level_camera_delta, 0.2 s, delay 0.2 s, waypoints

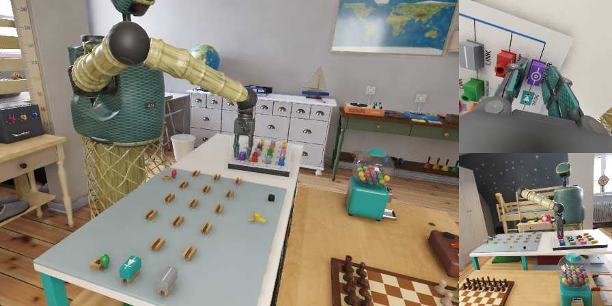R 76 391 1086, 0 100 0, -97 0 24, 38. Base. Camera 441, 2 34 94, 100 -5 0

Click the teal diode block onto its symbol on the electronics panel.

R491462479500500500500 B500500500
